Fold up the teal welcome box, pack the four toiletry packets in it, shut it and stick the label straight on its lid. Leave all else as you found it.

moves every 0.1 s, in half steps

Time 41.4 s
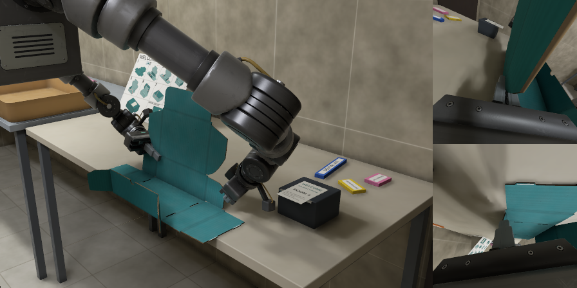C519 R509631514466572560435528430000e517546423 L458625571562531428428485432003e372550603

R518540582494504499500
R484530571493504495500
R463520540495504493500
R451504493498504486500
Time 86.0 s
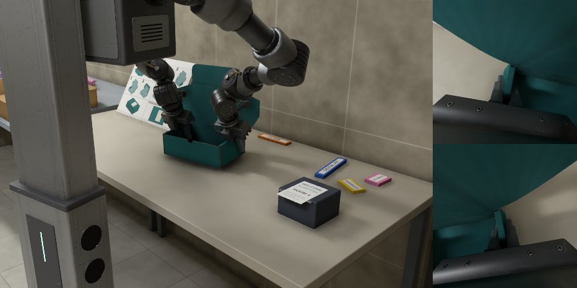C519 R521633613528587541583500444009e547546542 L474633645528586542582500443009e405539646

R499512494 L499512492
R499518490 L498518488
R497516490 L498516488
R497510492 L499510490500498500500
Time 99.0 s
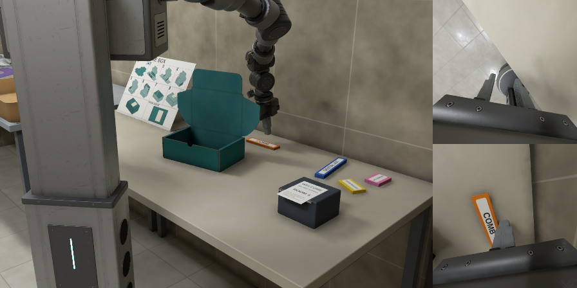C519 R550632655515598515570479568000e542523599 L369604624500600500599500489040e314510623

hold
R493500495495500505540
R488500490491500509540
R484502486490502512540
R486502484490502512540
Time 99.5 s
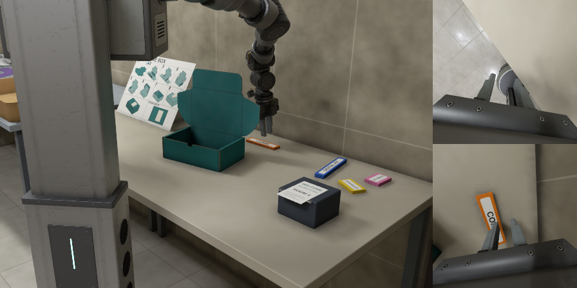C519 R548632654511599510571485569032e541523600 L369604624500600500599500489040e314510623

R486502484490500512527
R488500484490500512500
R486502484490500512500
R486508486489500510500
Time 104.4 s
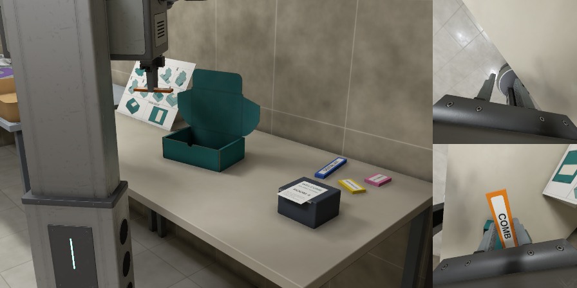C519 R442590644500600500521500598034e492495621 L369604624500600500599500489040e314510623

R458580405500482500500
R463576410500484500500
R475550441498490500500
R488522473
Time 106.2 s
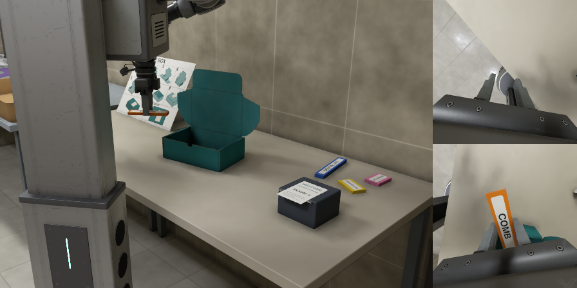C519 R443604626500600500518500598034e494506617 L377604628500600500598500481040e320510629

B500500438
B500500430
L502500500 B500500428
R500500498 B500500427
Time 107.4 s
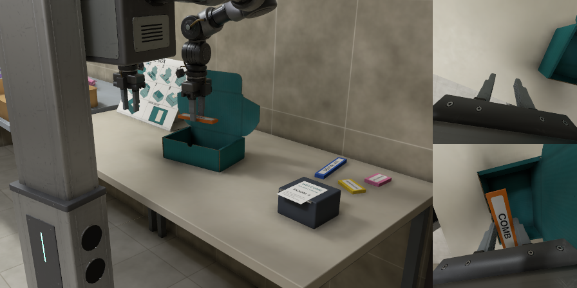C519 R484604609500600500554500584034e528506579 L424604636500600500583500445040e375510661

R500500500
hold
hold
hold
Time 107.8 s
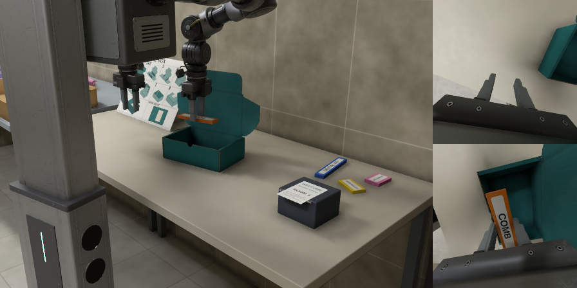C519 R485604609500600500554500584034e528506579 L424603636500600500583500445040e374510660

hold
R500532500
R502566498500502500500
R501590496
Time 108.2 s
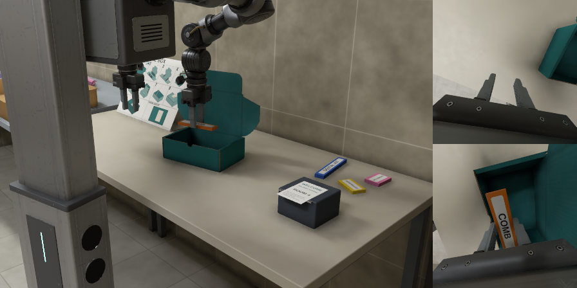C519 R485612609500600499555501584034e527510579 L424603636500600500583500445040e374510660

R502590498502502500500
R502588498
R502584498
R500584500
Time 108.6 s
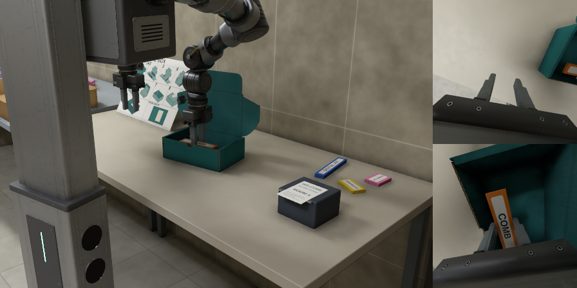C519 R485629609500600499555501583034e523522577 L424603636500600500583500445040e374510660

R500578500
R500560500
R500536500
R500516500
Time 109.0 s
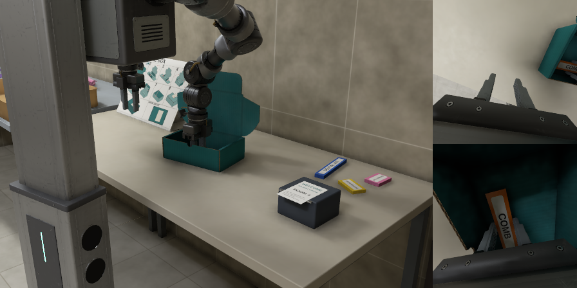C519 R485640609500600500555500583034e518530576 L424604637500600500583500445040e374510660

hold
hold
hold
R500500500500500500510
hold
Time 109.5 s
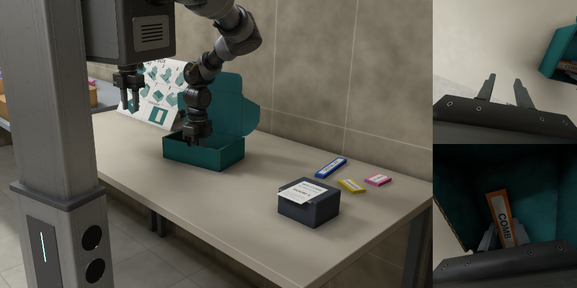C519 R485640609500600500555500583038e518531576 L424604636500600500583500445040e374510660

hold
hold
R500482500
R500454500
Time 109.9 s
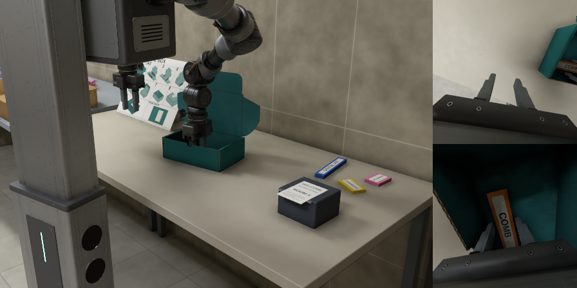C519 R485638609500600500555500583044e518530576 L424604636500600500583500445040e374510660

R504424497
R509412493
R520408483500506500500
R536416469502514500500
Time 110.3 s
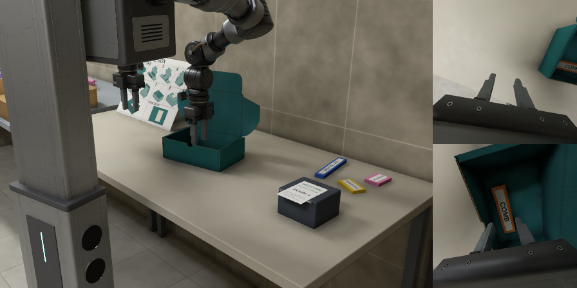C519 R487622607500600501557499582044e526520576 L424604637500600500583500445040e374510660

R556428454504526499500
R578446438504536501500
R599464431506546501500
R612480434508550503500
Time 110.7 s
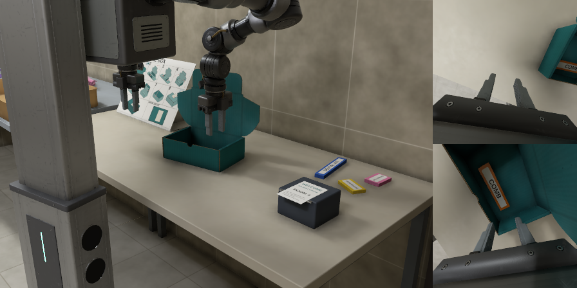C519 R502612596500600505576497565044e545513567 L424604636500600500583500445040e374510660

R619490441508554503500e603486401
R624500450508556503500e592490396
R630506459510558501500e580496394
R631514469510558501500e566504396
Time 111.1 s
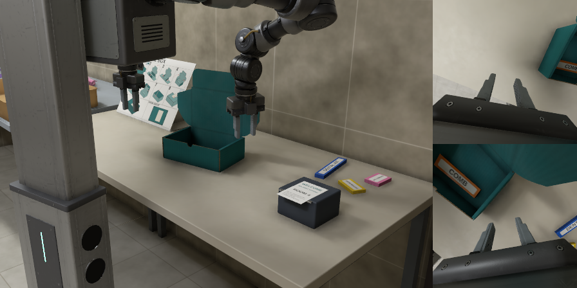C519 R526612587502599511594495533044e563511547 L424604636500600500583500445040e374510660

R634518479510560501500e555504401
R635522485510560503500e540508413
R636524491510560501500
R637522497510560501500
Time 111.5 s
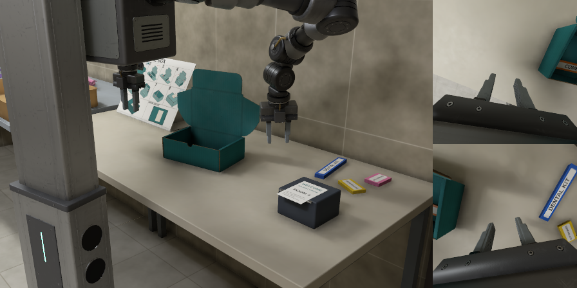C519 R553616584506599516600495493044e572512530 L424603636500600500583500445040e374510660

R637520499512560500500
R637518499512560500500
R637514501512562500500
R637514501512564500500
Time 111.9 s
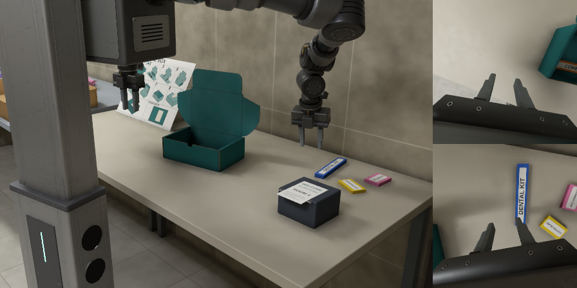C519 R579619584513597519588498453044e574515521 L424603636500600500583500445040e374510660

R609508501510552501500
R559504500
R516500502502508500500
hold
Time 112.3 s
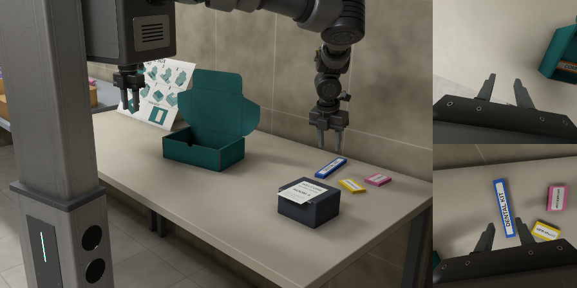C519 R590620584516597520578500438044e574517520 L424603636500600500583500445040e374510660

hold
hold
R500500500
R503510504500500500511
R507528509
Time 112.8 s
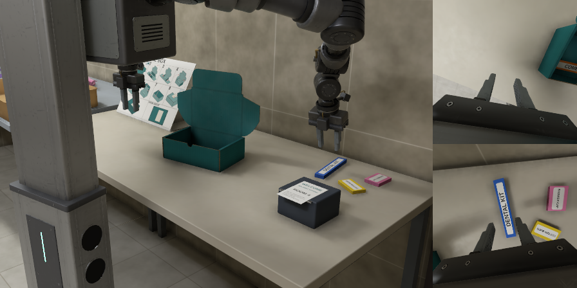C519 R590621584516597520578500438044e574517520 L424603636500600500583500445040e374510660

R510546513
R512552514
R512558516
R512566516
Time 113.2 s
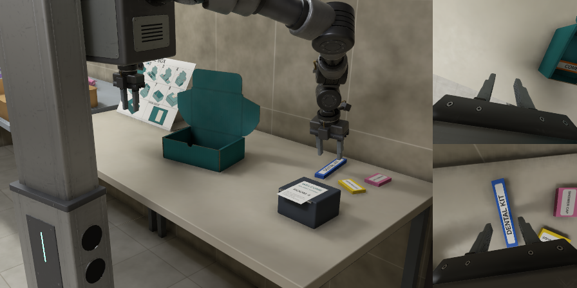C519 R593630587516597520578500438055e569524526 L424603636500600500583500445040e374510660

R510560513
R507540507
R505520503
R502512502
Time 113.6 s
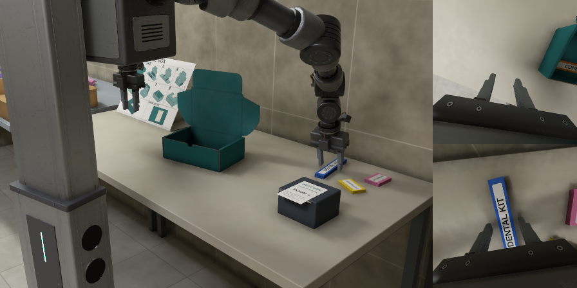C519 R594639589516597520578500438055e564531532 L424604637500600500583500445040e374510660

R502508502
hold
hold
hold
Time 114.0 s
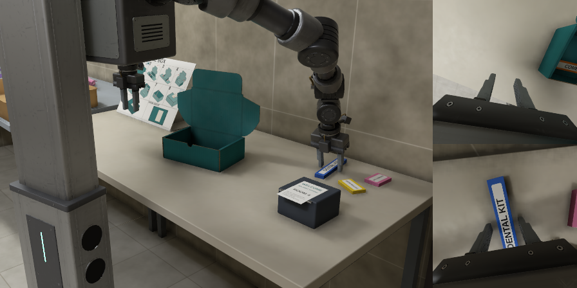C519 R594640589516597520578500438055e563532532 L424604636500600500583500445040e374510660

R500500500500500500468
hold
hold
hold
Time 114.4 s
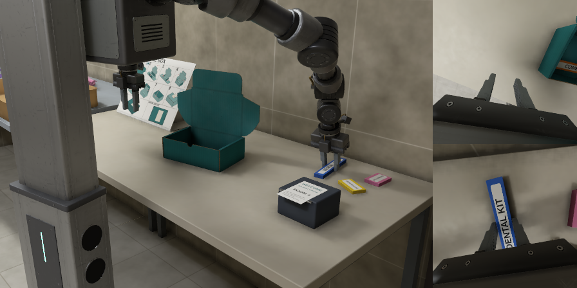C519 R594640589516597520578500438031e563532533 L424603636500600500583500445040e374510660

hold
hold
R500500500500500500492
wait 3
R498494498
R490464489
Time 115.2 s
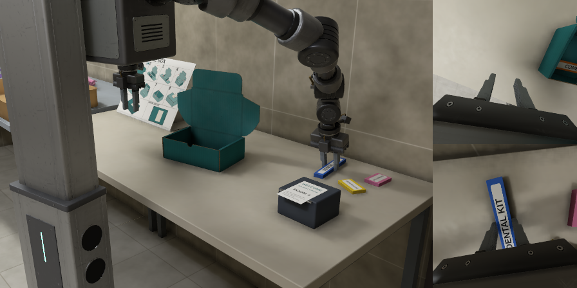C519 R594640589516597520578500438030e563532532 L424604636500600500583500445040e374510660

R479432481500498500500e548440453
R461418469500490500500e554428436
R440424460500480500500e545436435
R419434453500468502500
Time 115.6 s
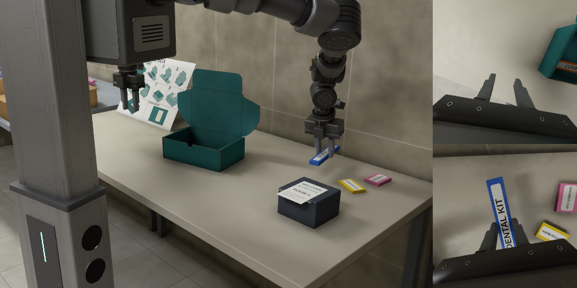C519 R586625583515596522583500445030e573520521 L424603636500600500583500445040e374510660

R400442453500456502500
R385450458498450502500
R376454463498446500500
R369456474498444500500
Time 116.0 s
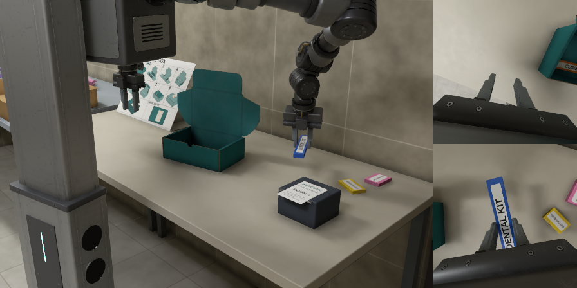C519 R564615575507597525597499475030e577513511 L424603636500600500583500445040e374510660

R367458487500444502500
R367460503500446502500e497484535
R365462515500446502500
R369464531498448500500
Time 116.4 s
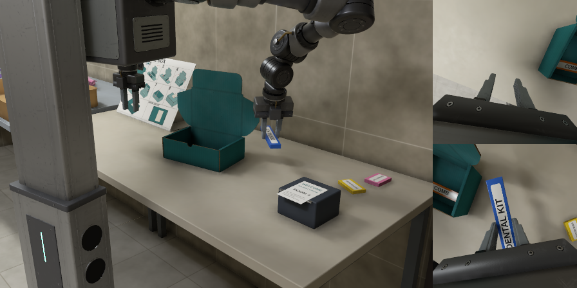C519 R539608576497596526599500510030e577510515 L424603636500600500583500445040e374510660

R371468543498448500500
R374472554498450500500
R377478562500450500500e450494618
R383488571500450500500e440496620
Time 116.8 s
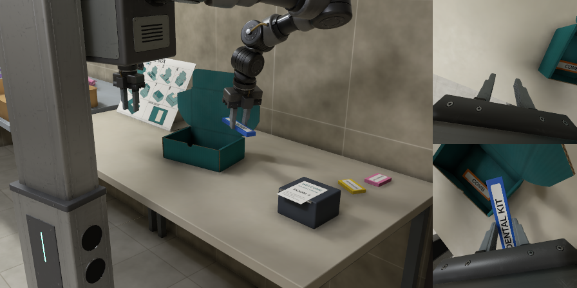C519 R515603586489597523590500543030e570509536 L424603636500600500583500445040e374510660

R390500578500448500500e431500615
R399518583500448502500
R409534586500448502500
R425554585500448500500
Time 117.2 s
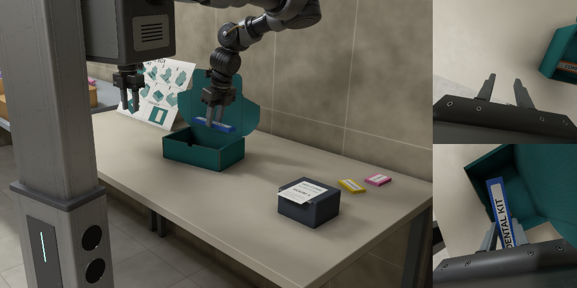C519 R496607602482597517570501571030e556511556 L424604637500600500583500445040e374510660

R439564581502452500500
R463548554502468500500
R485520524
R501502504
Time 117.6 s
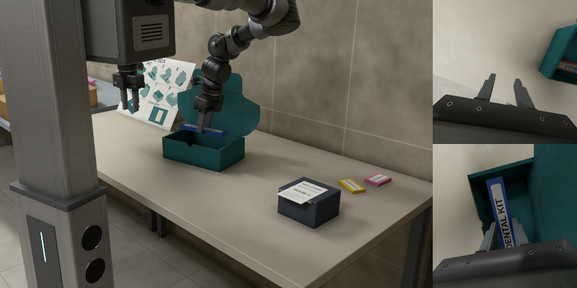C519 R489615612479597514556500583030e544517566 L424604637500600500583500445040e374510660

hold
hold
R510528513
R518556528
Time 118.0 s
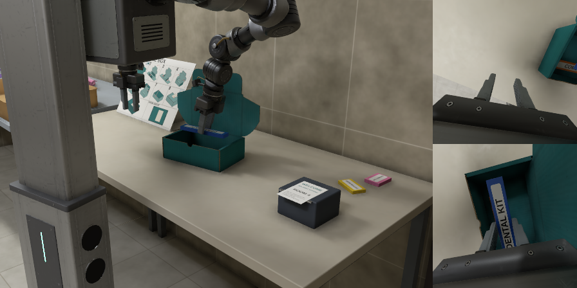C519 R490618613479597514556500583030e543517566 L424603636500600500583500445040e374510660

R520576529
R516576524
R510578511
R503574506
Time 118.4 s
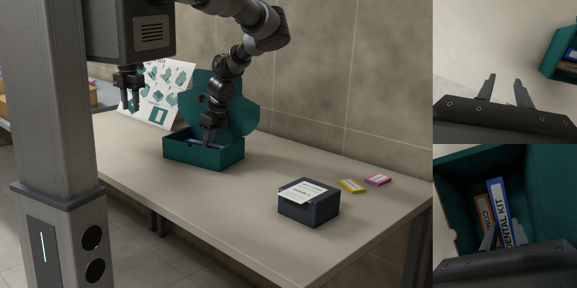C519 R493633617479597514556500583030e537527567 L424603636500600500583500445040e374510660

R500556500
R500536500
R500516500
hold
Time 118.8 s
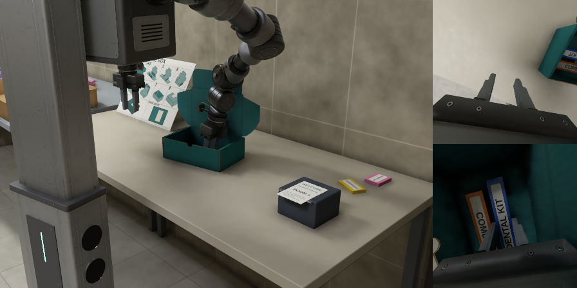C519 R493639617479597515556500583030e534533566 L424604637500600500583500445040e374510660

hold
hold
R502500500500500500510
hold
hold
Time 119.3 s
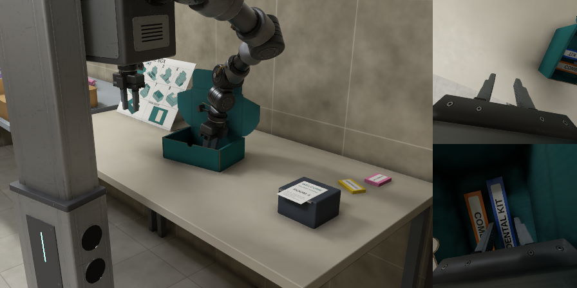C519 R493639617479597515556500583040e534533566 L424604636500600500583500445040e374510660

hold
R497484496
R495456493
R492428487
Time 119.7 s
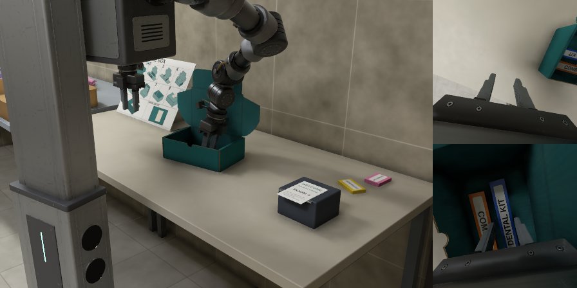C519 R493634616479597515556500583040e535531566 L424604637500600500583500445040e374510660

R491416479
R496414468498504500500
R502420459498514502500
R517434451497532505500
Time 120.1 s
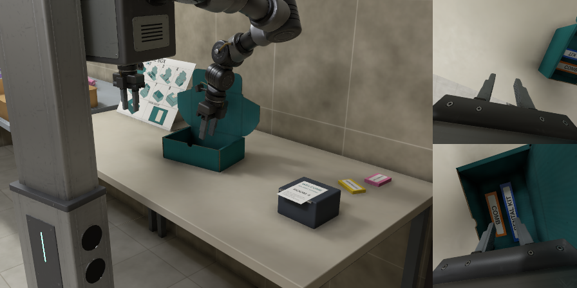C519 R492618610479597516561500579040e544521564 L424604637500600500583500445040e374510660

R534448443495552507500e563478449
R548464443493564509500e564486438
R558476441493568509500e561492433
R563484445493568509500
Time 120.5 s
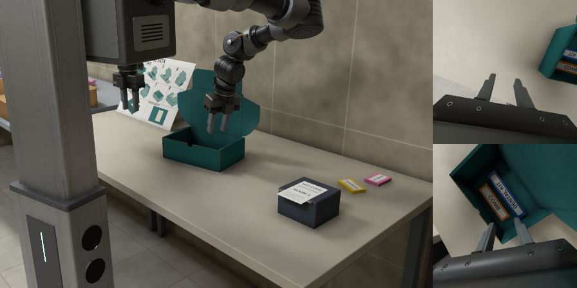C519 R502611599482596520588507548040e557517553 L424603636500600500583500445040e374510660

R565490448493568507500
R568492452493568507500
R570496454495568507500
R571496458495568507500
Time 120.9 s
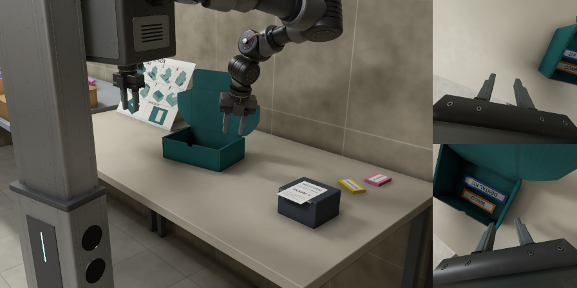C519 R515610590487596524599512504040e566517539 L424603636500600500583500445040e374510660

R571500462495568507500
R572502464493568509500
R572504464493568509500
R572504466493570507500e521492449
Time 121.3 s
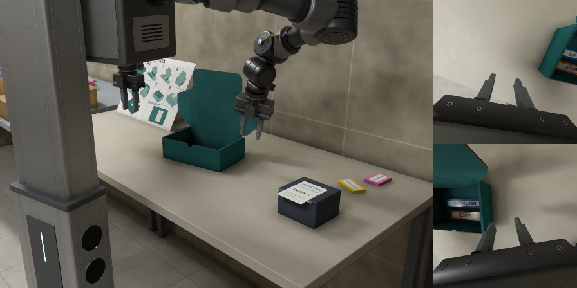C519 R529610583493597524589517459040e572518526 L424603636500600500583500445040e374510660

R572506466495570507500e517492451
R572508468495568507500
R574510465495568507500
R574508467493568507500
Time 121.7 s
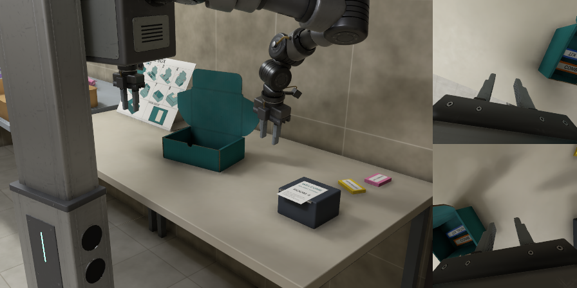C519 R543612576499597523560519423040e575516516 L424603636500600500583500445040e374510660

R572510468493568507500
R572510470495568507500
R572510468495570507500
R570510468495568507500
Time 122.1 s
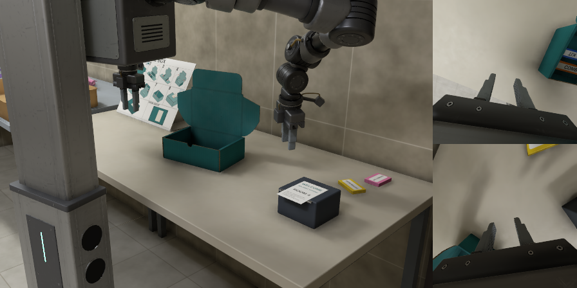C519 R557614570504598518518517403040e576517508 L424603636500600500583500445040e374510660

R570512468493568507500
R572512470493568507500e503496481
R570510470495568509500e502496486
R570510470495568507500
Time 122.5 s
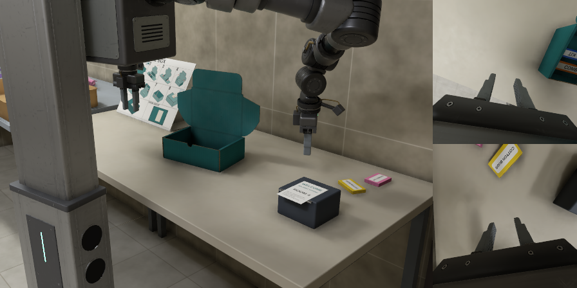C519 R571616564505599512473513405040e577516504 L424603636500600500583500445040e374510660

R570510470495568507500
R570510470493568507500
R570512470493570507500
R569512474495568507500
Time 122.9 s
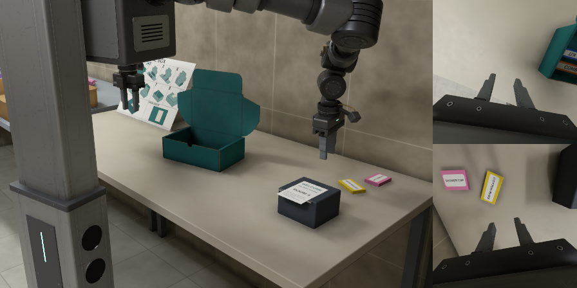C519 R584618558504600506432507427040e577517503 L424603636500600500583500445040e374510660

R569512474495568507500
R569510476495568507500
R571510476493568507500
R556508482495554505500
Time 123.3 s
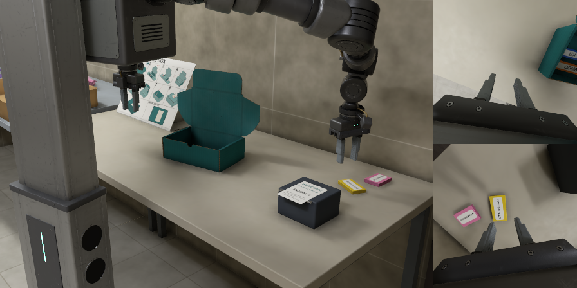C519 R598620554501600501407501464040e576519505 L424603636500600500583500445040e374510660

R531504490496530503500
R510502497500510500500
hold
hold
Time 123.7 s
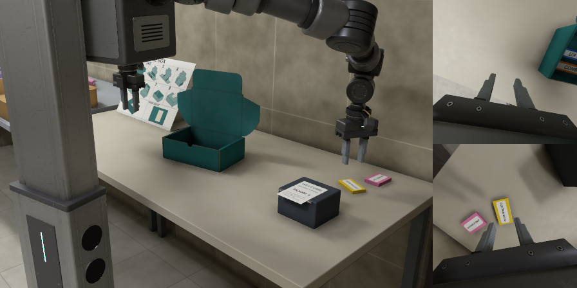C519 R600621553500600500404500472040e576520507 L424603636500600500583500445040e374510660

R502518500500500500529
R504538501
R504554501500502500500
R507554503
